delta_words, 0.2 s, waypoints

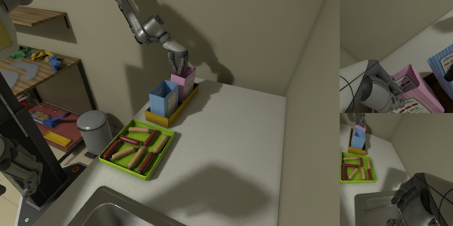R -291 335 203, 0 100 -1, 94 0 35, 31, tips 15 27 134, 25 74 136, 6 74 135, -11 75 132. L 37 470 872, 8 100 -4, -91 9 39, 0, tips 17 -42 135, 25 -56 136, 7 -55 136, -12 -52 132. Base. Camera 607, -1 64 77, 100 1 0

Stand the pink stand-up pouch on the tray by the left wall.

R right 0 tipaway 0t500500500i500500500m500500500r500500500 L down 6 near 1 tipleft 1t501491496i499504498m500500498r500495500 B500500500
